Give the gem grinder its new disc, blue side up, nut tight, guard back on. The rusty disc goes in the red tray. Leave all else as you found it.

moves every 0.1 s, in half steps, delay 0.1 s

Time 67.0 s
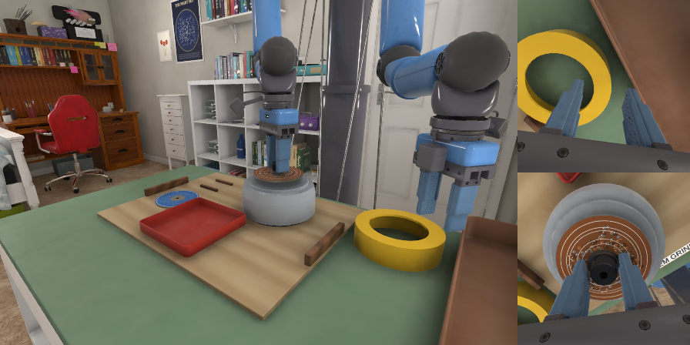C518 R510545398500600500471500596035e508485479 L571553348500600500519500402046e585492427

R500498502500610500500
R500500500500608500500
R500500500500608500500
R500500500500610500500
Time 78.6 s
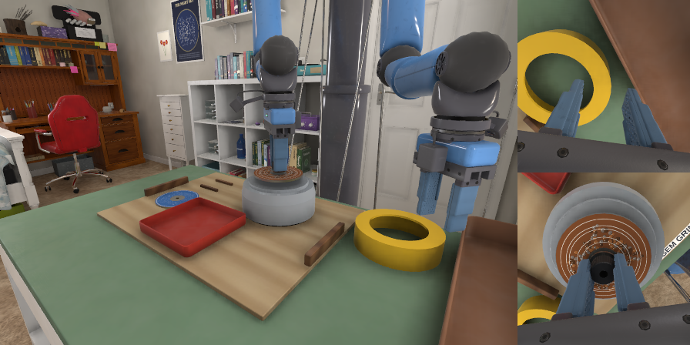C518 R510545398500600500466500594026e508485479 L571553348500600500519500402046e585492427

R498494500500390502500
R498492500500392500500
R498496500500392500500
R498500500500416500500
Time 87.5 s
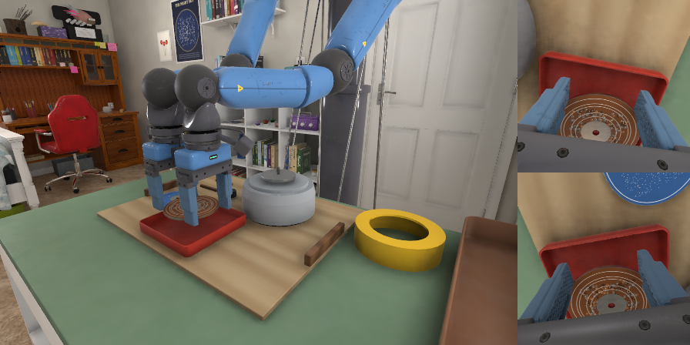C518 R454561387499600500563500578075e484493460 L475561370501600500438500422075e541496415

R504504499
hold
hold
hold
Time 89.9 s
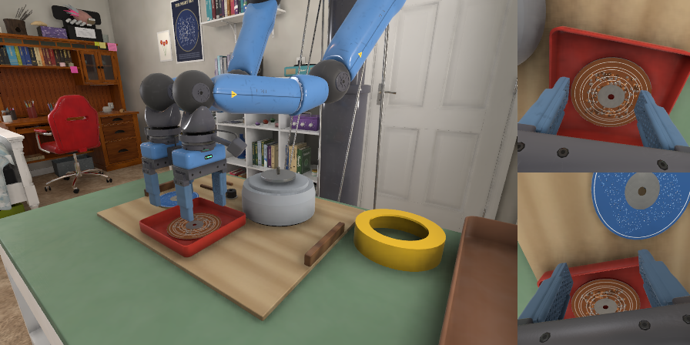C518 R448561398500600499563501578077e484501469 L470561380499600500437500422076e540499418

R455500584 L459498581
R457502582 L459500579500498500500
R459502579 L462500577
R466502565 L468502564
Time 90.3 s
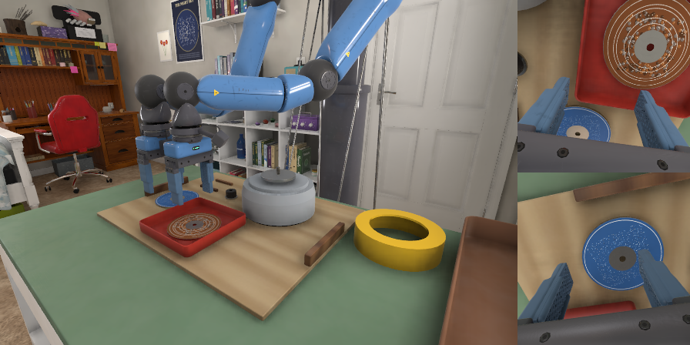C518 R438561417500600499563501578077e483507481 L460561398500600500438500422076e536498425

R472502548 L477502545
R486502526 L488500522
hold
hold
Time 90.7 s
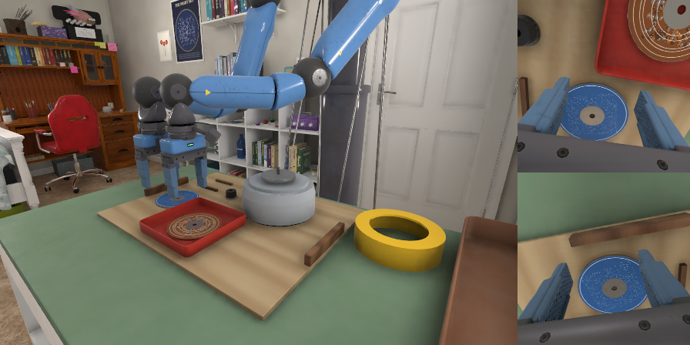C518 R433561426500600499563500578077e483510488 L456561406500600500438500422076e533497429

R500498498
L500500500
L500500502
hold
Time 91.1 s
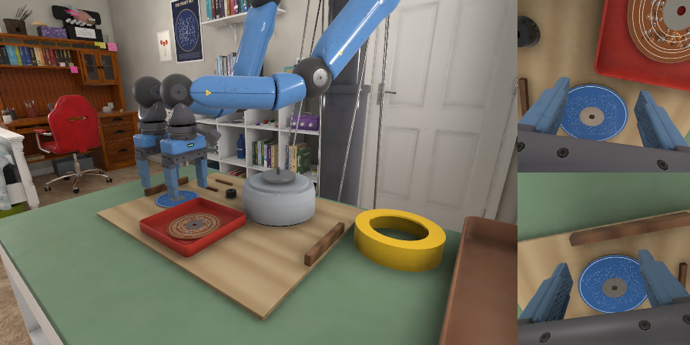C518 R433561425500600500563500578077e483510487 L456561406500600500438500422076e533497429

L500498502
L500498502
hold
hold
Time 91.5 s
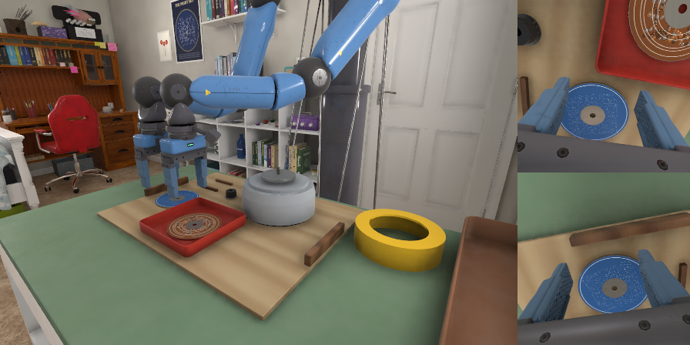C518 R433561425500600500563500578077e483510487 L456561407500600500438500422076e532497430

R503506505 L501508506
R507516509502498500500 L504518511500502500500
R507530507 L505532509
R504538503 L501538504
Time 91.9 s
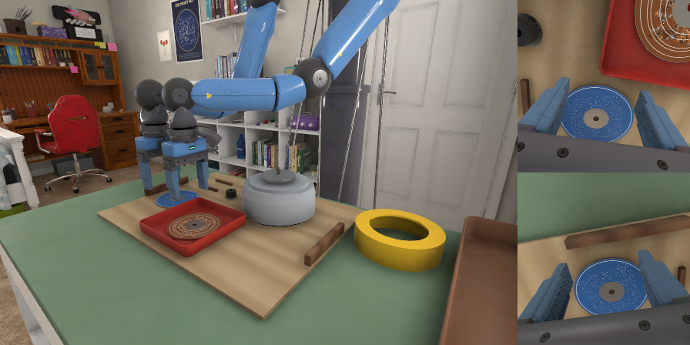C518 R434565427500600500562500578077e484510488 L456565408500600500437500422076e533497430

R502536500 L500534500
R500526500 L498524500
R502512498 L496512501
R505502495 L495502505
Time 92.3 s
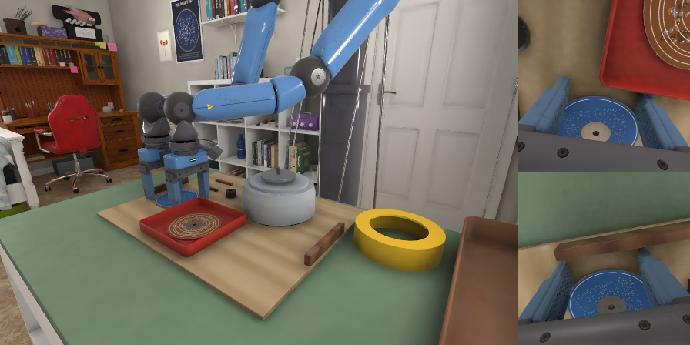C518 R434571426500600501562500578076e484510488 L456571408500600500437500422076e532496430

R509500493 L493500507
R509500493 L493500507
L493500507500500500500
hold
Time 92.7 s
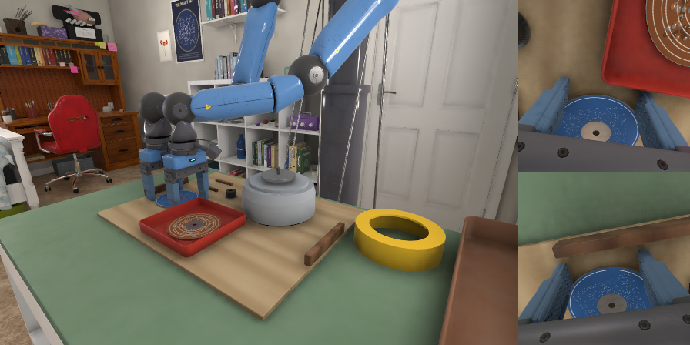C518 R434571426499600501563500578077e484510488 L456571409501600499437500422076e530495430

hold
L493498507
R509492495e500492500 L493490507e498488500
R509476495e500476500 L493476505e498474500
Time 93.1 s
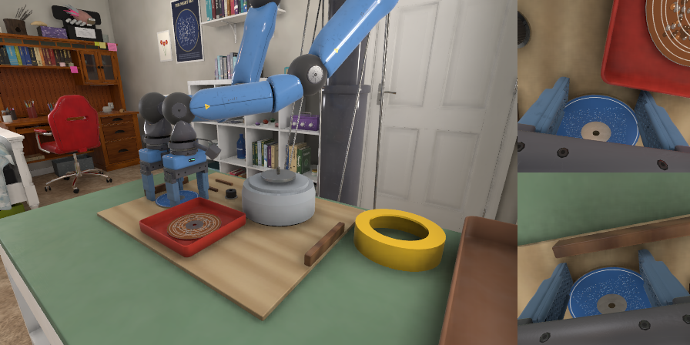C518 R434570426499600501563500578077e485510488 L456570409502600499437500422076e530494430

R507460493e500462500 L491458505e498460500
R507450495e500458500 L491446507e500458500
R507448495e500458500 L493444507e500460502
R509452495e500460500 L493450507e500460500
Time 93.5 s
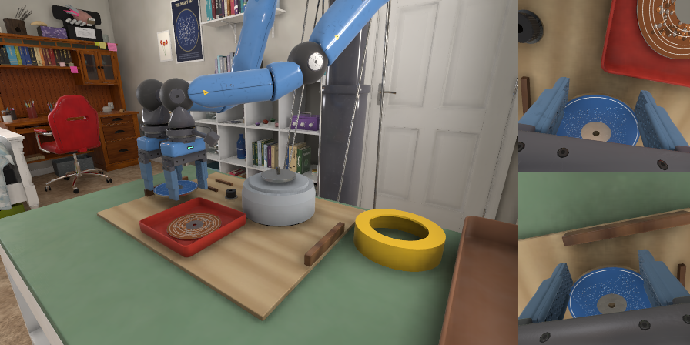C518 R434562426499600501563500578077e485503488 L456562409502600499437500422076e530488430

R507456495e500460500 L491454507e500460500
R507458495e500460500 L491456507e498460500
R507460495e500460500 L491456507e498458500
R507460495e500460500 L491456507e498458500
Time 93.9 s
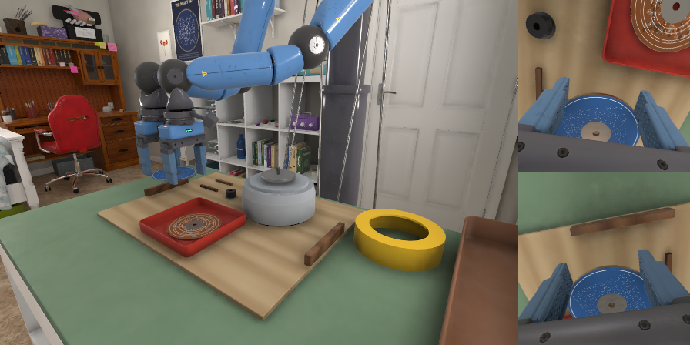C518 R434552426499600501563500578077e485494488 L456552409502600499437500422076e530479430

R509466495e500460500 L491464507e496458499
R509480495e500470500 L493478507e496466499
hold
L491496505
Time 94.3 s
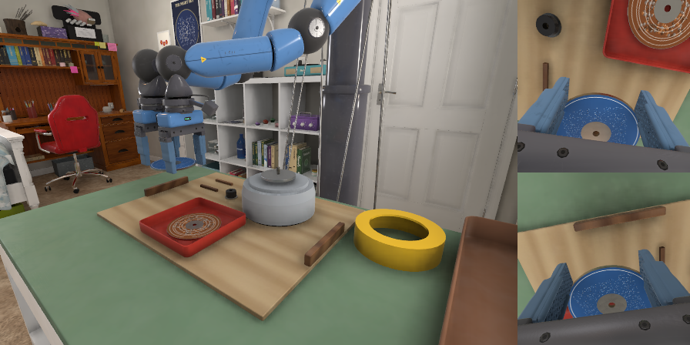C518 R435546426499600501563500578077e485486488 L456547409502600499437500422076e530470430

hold
hold
R507498495
hold
R522496489 L508492501
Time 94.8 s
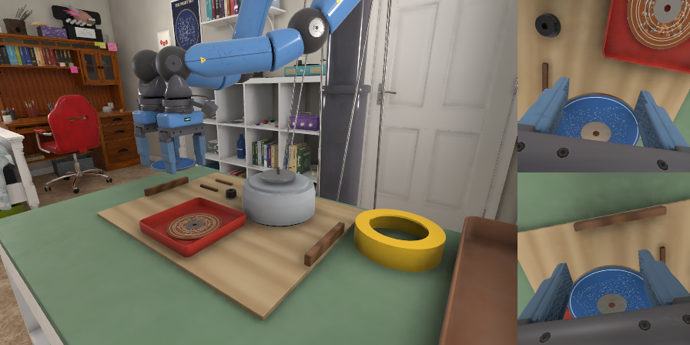C518 R434547426499600501563500578077e485486488 L456547409502600499437500422076e530470430

R547492483 L531490493
R573490475 L557488487
R592488470 L574486479
R600486467 L585486477
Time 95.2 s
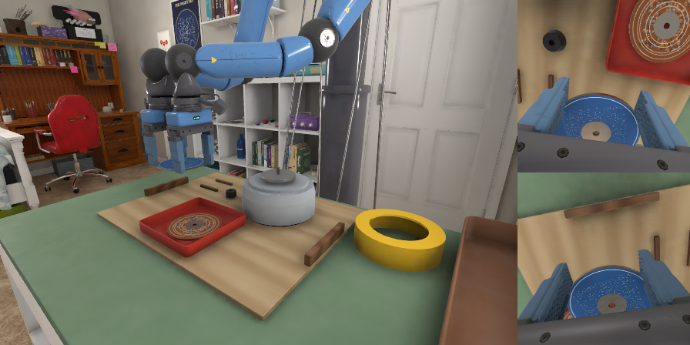C518 R442546424499600501563500578077e488487489 L463546407502600499437500422076e539477431

R603486465 L587484475
R603486465 L585486477
R600486467 L583486476
R598488467 L583486476
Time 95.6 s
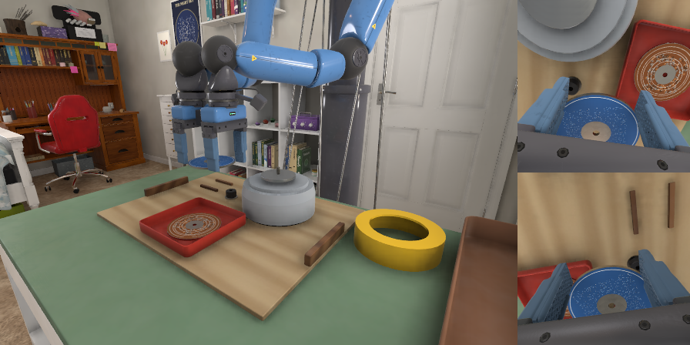C518 R465543417498600502563500578077e497489490 L487543400501600499437500422077e561488433

R600490467 L583488476
R592490470 L576492479
R579494474 L563494484
R571498475 L553498484
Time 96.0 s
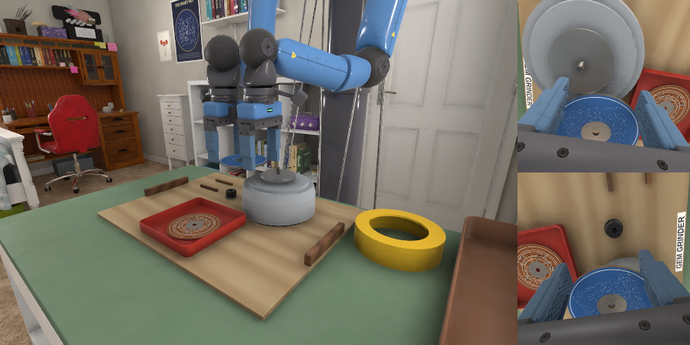C518 R482542412498600502563500578077e501489489 L503542395501600499437500422077e571491436

R566500476 L549500485
R562500477 L547500487
R558500479 L542502488
R545500483 L528500492
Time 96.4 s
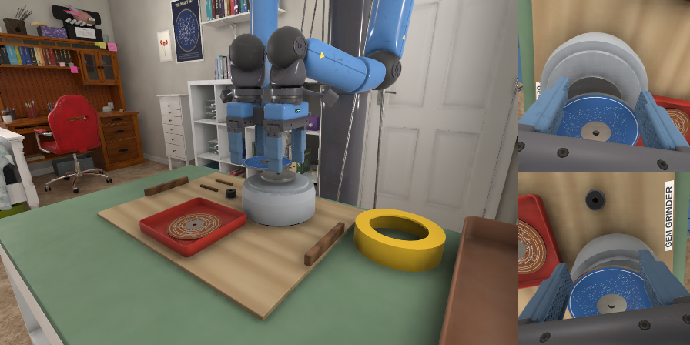C518 R496542408498600502563500578077e505488486 L518542391501600499437500422077e581493440

L508498499
L495496503
hold
hold
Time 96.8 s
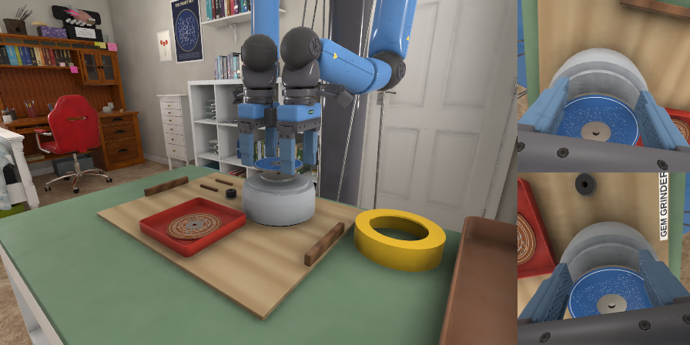C518 R500543407498600502563500578077e505488486 L521543390501600499437500422077e582493441

L493498503
R509500493 L494502501
R509502493 L494504501
R509502493 L493502503
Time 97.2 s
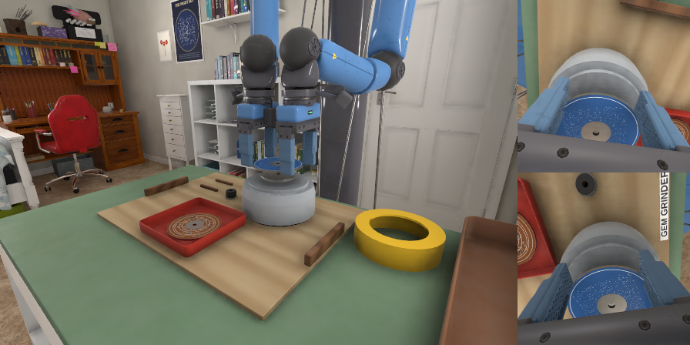C518 R500543407499600502563500578078e505488486 L521543390502600499437500422077e581493441

R509502495 L491502503
R507504495 L491504503
L491502503
hold
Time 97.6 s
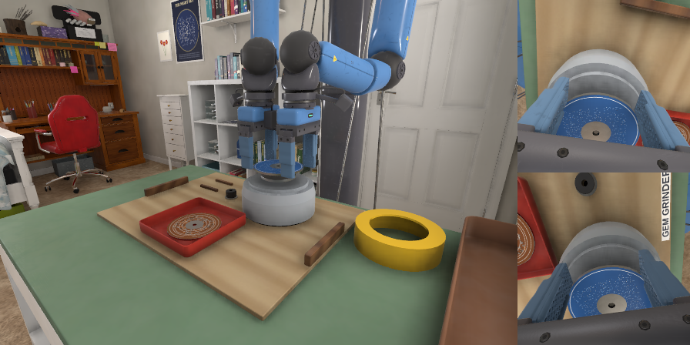C518 R500545407499600502563500578078e505488486 L521545390502600499437500422077e581493441

R509498495 L493498503
hold
hold
R509502495 L491504505
R509510495 L491510505
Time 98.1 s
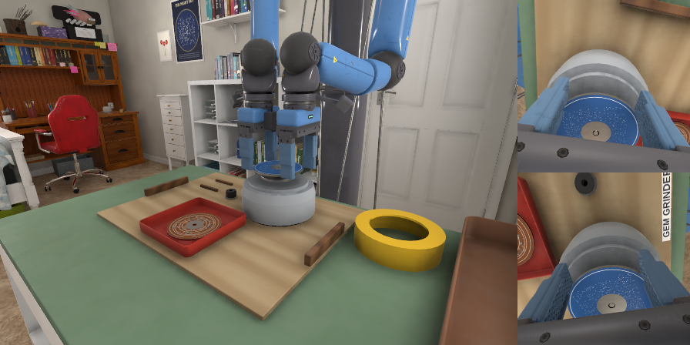C518 R500545407499600502563500578078e505488486 L521545390502600499437500422077e582493441

R509512495 L491512503
R507510495496498497513 L491510503501500504513
R509506495 L491506503
R509500495
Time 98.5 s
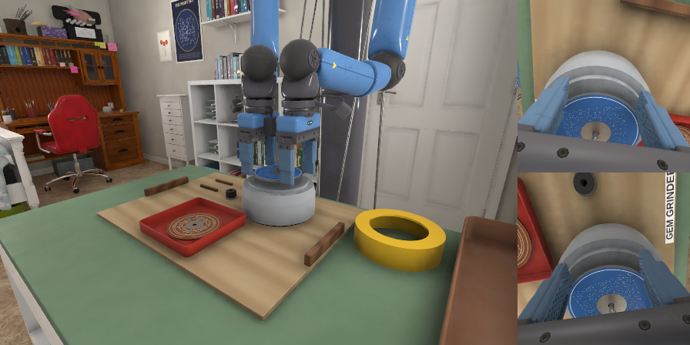C518 R500548407499600501563500578078e505488486 L521548390501600499437500422077e582493441

hold
hold
hold
R500500500
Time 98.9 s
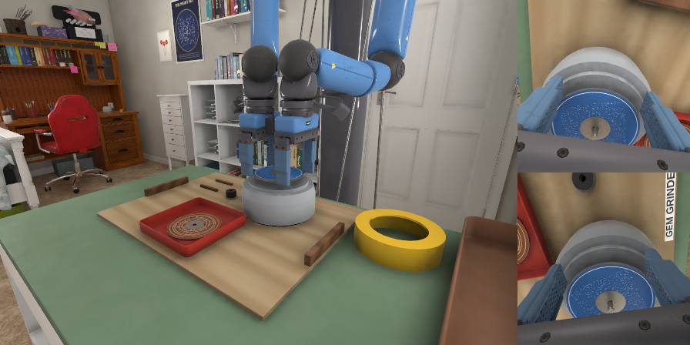C518 R501548406499600500562500578091e505488486 L520548390500600500437500422090e581493441

R493500505 L509498495
R488496510 L513496492
R491486509 L509486493
R493476505500498500460 L505476495500498500460
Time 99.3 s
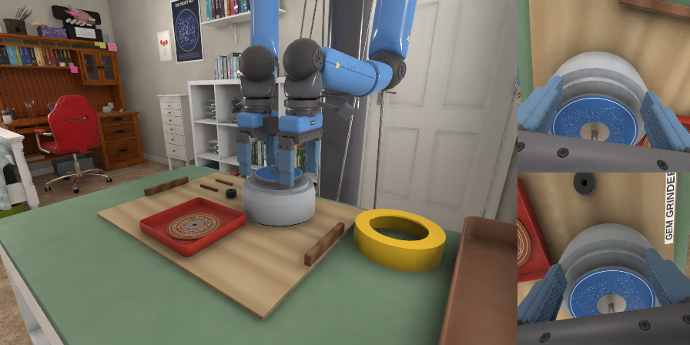C518 R499547407500600500562500578091e505489487 L522547389500600500437500422090e582493441

R480480513500488500460 L519480483500486500460
R459492528500476500460 L539492468500470500460
R441502541500464500460 L558498452500458500463
R434512546500456500472 L568496442500450500500
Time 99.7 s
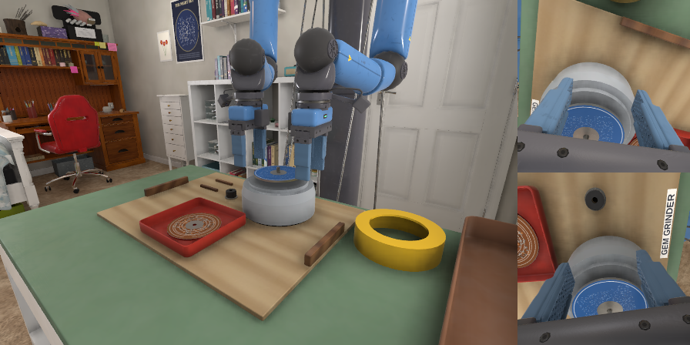C518 R490544413500600500548500588058e503490492 L530544382499600500454500411054e584493441

R446542538500458500500 L572496438500446498500
R464566525500462500500 L573496436500446498500
R480566513502470500500 L573498436500446500500
R491552507500480502500 L575502437498448500500
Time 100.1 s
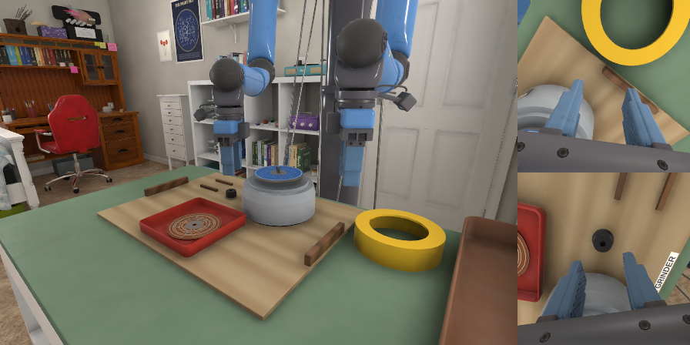C518 R481556419501600500521499598044e501491496 L546543369499600501494500400046e584493438

R496528501 L575508437498456498500
R500508502500498500500 L572516438500468498500
L568526442500482500500
L565532445
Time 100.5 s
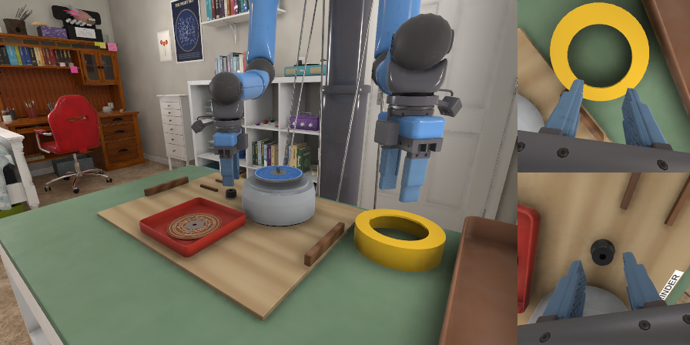C518 R481560419500600500517500599044e501491496 L562547356499600501519501402046e584492432

L553530456
L539524468
L521514483
hold
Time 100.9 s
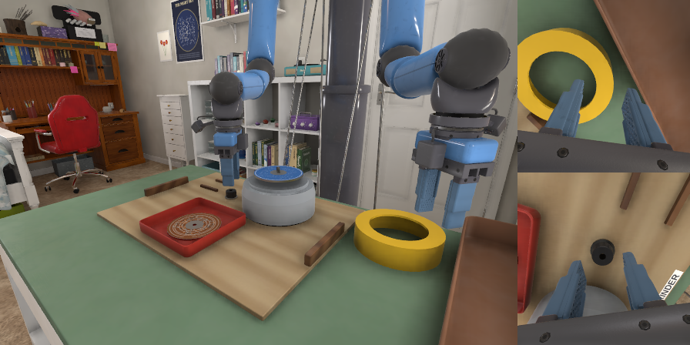C518 R481560419500600500517500599044e501491496 L571552348499600501520501402046e585491427

hold
hold
hold
hold
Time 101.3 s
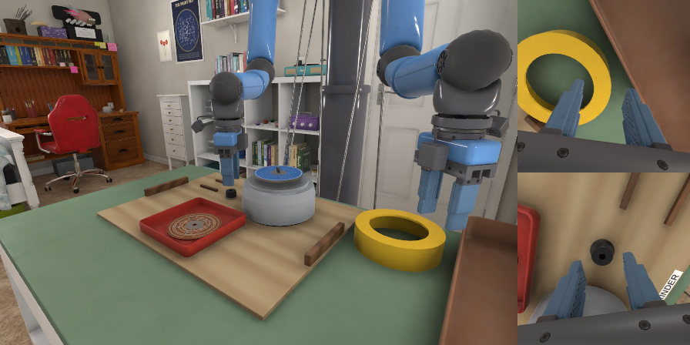C518 R481560419500600500517500599044e501491496 L571552348500600500519500402046e585491427

R500500498 L500498498
L500498498
hold
L500500500
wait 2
R500506500500470500497
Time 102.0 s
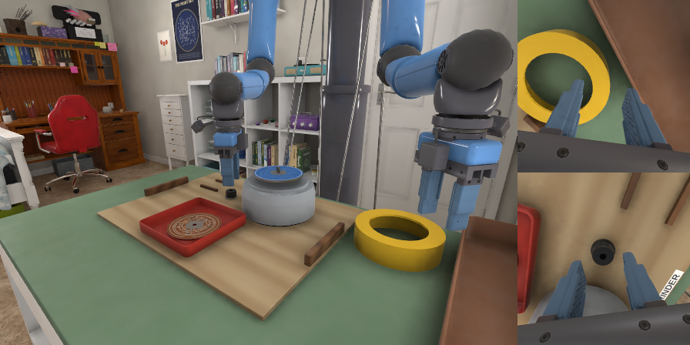C518 R481560419500600500517500599044e501491496 L571552348500600500519500402046e585491427

R500514500500436500500
R498518500500414500500
R498522500500400500500
R498524502500396500500
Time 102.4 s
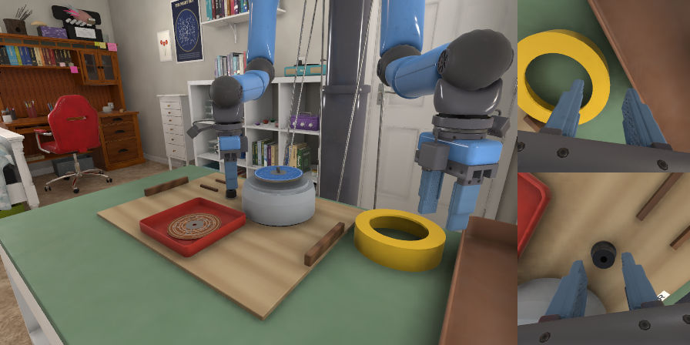C518 R481563419500600500466500594041e501491495 L571552348500600500519500402046e585491427

R498522502498400500500
R500520502498428500500
R500518502500460500460
R500510500500482500500
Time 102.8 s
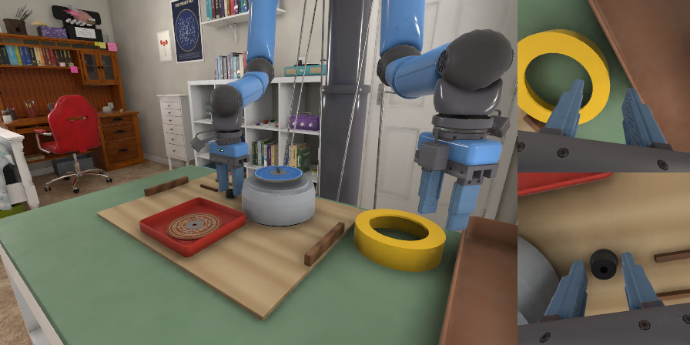C518 R480568419500600500417500556041e501491494 L571552348500600500519500402046e585491427

hold
hold
hold
hold
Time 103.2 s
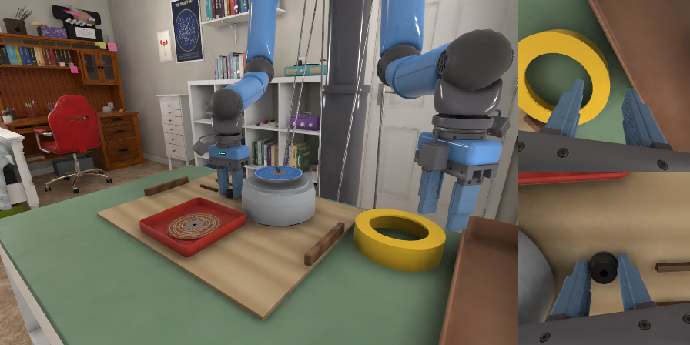C518 R480569419500600500415500552027e501490494 L571552348500600500519500402046e585491427

R500496502
R500474500
R502450498500498500500
R507428495500496500500
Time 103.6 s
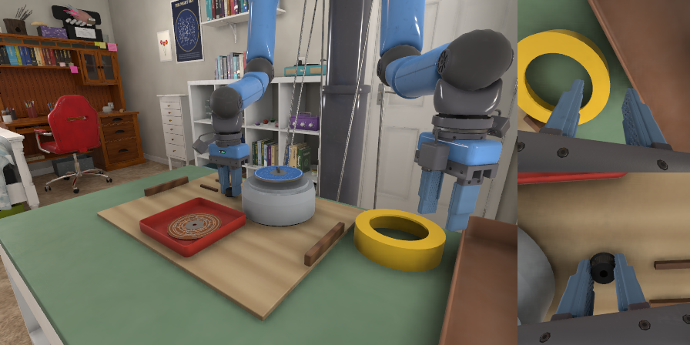C518 R480565419500600500415500552027e501491495 L571552348500600500519500402046e585491427

R513414492500492500500
R521412485502490500500
R532418477502490500500
R548440463500482500500
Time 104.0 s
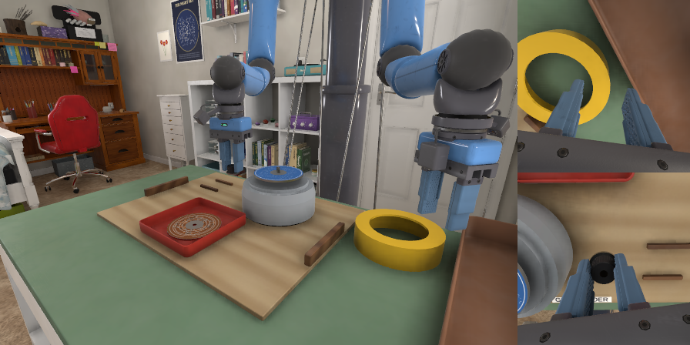C518 R483549417500600500412500547027e502491495 L571552348500600500519500402046e585491427

R564466453500476500500
R571484448500474500500
R573494449500476498500
R561500457500480498500
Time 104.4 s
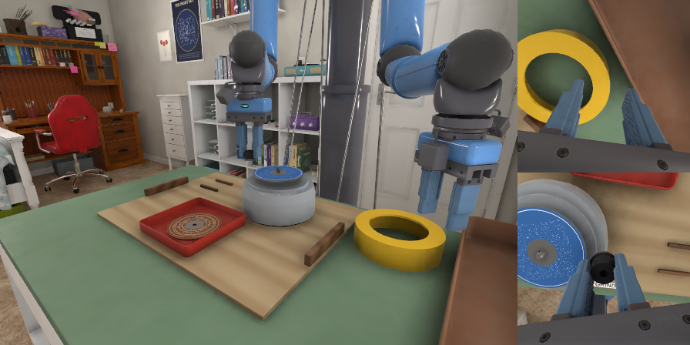C518 R496540408499600500405499532027e504489487 L571552348500600500519500402046e585491427

R548504467500484500500
R537506473498488500500
R530504476498492500500
R518502487
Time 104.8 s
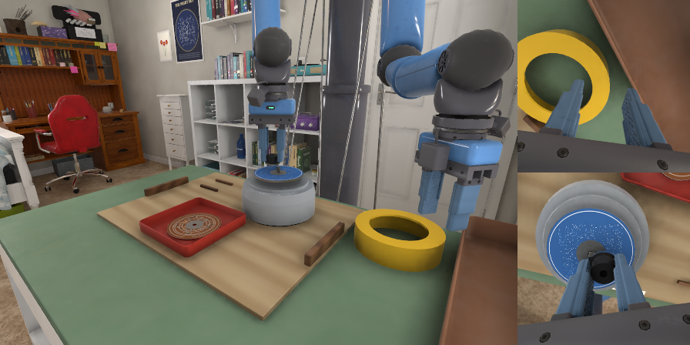C518 R509541399500600500402500519027e508485479 L571552348500600500519500402046e585491427

hold
R500500500
hold
hold
R500502502500498498500
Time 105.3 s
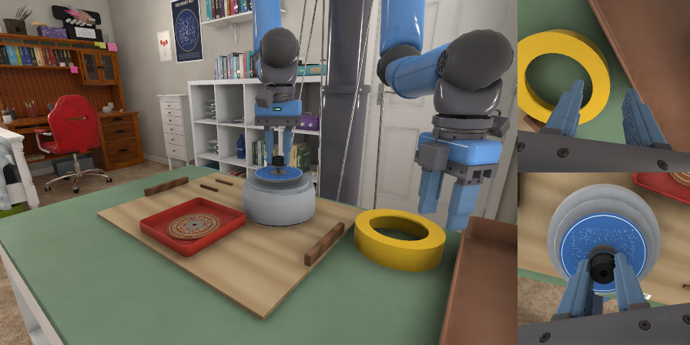C518 R510541398500600500402500519027e508485478 L571552348500600500519500402046e585491427

R500504502
R500508502
R500512502
R500514500
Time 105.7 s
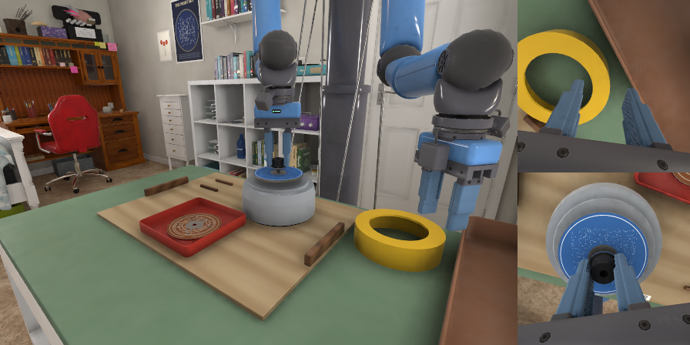C518 R510543399501600500402501518027e508485479 L571552348500600500519500402046e585491427

R500512500500508500500
R500506500502546500500
R500506500500588500500
R500506500500606500500
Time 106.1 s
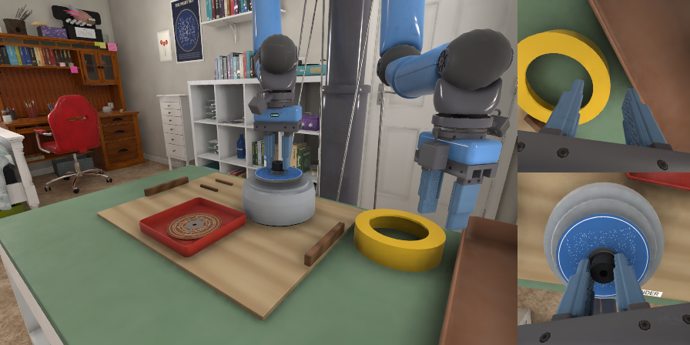C518 R510544398501600500409500541026e508485478 L571552348500600500519500402046e585491427

R500506500502610500500
R500506500502610500500
R500506500500610500500
R500506500500610500500
